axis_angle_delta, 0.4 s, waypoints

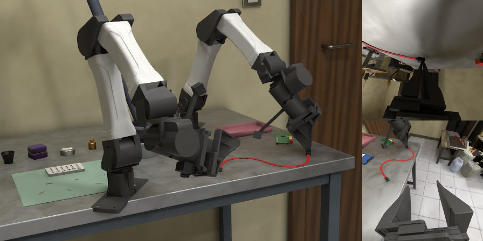R 310 -277 129, 60 66 -45, 80 -54 27, 65. L 469 81 23, 62 4 -78, -4 100 1, 4. Camera 544 -1372 457, -28 93 -24, 96 28 -4

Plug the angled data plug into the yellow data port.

right position: -0.2 3.6 0.0; rotation: -0.49 -0.66 0.57 16.3; gripper: 6.1
left position: 0.0 0.0 0.0; gripper: 0.1
